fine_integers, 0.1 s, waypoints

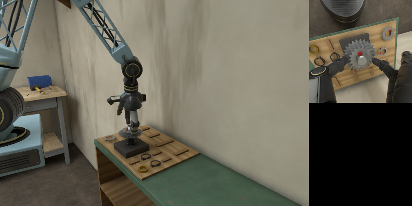R 533 24 136, 2 20 -98, 13 97 20, 68, tips 0 -47 174, 30 117 163, 0 45 176, -30 116 164. Camera 205 -837 505, 45 85 -28, 88 -47 -2
53342,2366,13620,2060,31114,3152,6831,0,-4688,17385,3034,11733,16334,0,4473,17590,-3034,11612,16404

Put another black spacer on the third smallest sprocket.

53880,-151,15305,2058,31113,3151,5467,0,-3888,16085,3034,12496,15686,0,3673,16291,-3034,12489,15687
